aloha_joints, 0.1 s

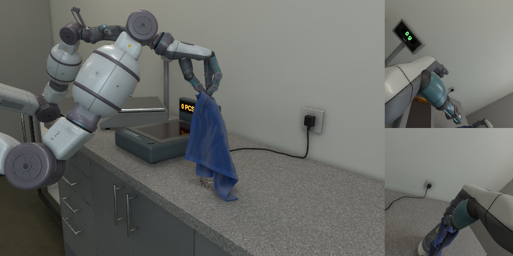R joints 94 23 -12 85 16 -89 15, 960 -344 294, 34 -6 -94, 92 -16 35, 0, tips 23 47 154, 30 64 156, 6 61 152. L joints 83 38 -15 120 -134 66 -74, 777 162 448, 47 -88 -11, -88 -47 0, 119, tips 21 13 152, 30 -130 154, 6 -130 154. Torso joints 398. Camera 644 -1240 446, 28 92 -27, 96 -29 2
[1.456, 0.666, -0.258, 2.091, -2.341, 1.158, -1.286, 1.00, 0.021, 0.013, 0.152, 0.030, -0.130, 0.154, 0.006, -0.130, 0.154, 1.637, 0.400, -0.211, 1.490, 0.277, -1.555, 0.260, 0.00, 0.023, 0.047, 0.154, 0.030, 0.064, 0.156, 0.006, 0.061, 0.152, 0.398]

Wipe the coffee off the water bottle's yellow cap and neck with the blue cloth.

[1.456, 0.666, -0.258, 2.091, -2.341, 1.158, -1.286, 1.00, 0.021, 0.013, 0.152, 0.030, -0.130, 0.154, 0.006, -0.130, 0.154, 1.616, 0.397, -0.212, 1.520, 0.272, -1.566, 0.272, 0.00, 0.026, 0.081, 0.138, 0.028, 0.039, 0.143, 0.006, 0.057, 0.149, 0.398]
